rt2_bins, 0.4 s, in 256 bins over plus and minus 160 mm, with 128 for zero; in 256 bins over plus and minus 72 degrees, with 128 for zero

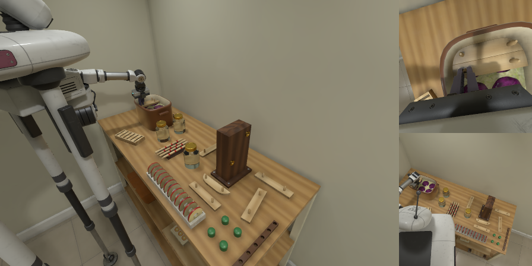R 788 211 943, 14 30 -94, 91 -41 1, 9. Base. Camera -151 -748 1456, 75 40 -53, 44 -90 -4

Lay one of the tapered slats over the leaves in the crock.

0 128 128 127 128 128 128 200 128 128 128
